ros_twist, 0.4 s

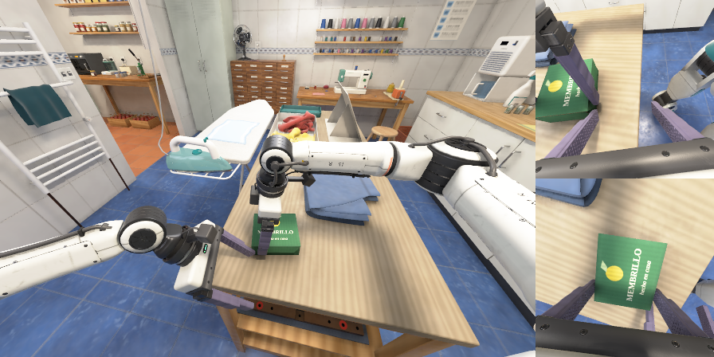R 467 -92 883, 8 10 -99, -96 26 -5, 116. L 361 -28 862, -10 -60 -79, -97 23 -5, 110. Base. Camera 153 -22 1314, 77 -21 -60, -26 -97 0

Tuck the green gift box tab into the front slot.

right_twist: {linear: {x: 0.001, y: -0.003, z: -0.001}, angular: {x: 0.00, y: -0.02, z: 0.00}}
right_gripper: {position: 0.112}
left_twist: {linear: {x: 0.000, y: 0.000, z: 0.000}, angular: {x: 0.00, y: 0.00, z: 0.00}}
left_gripper: {position: 0.110}
cmd_vel: {linear: {x: 0.000, y: 0.000}, angular: {z: 0.000}}
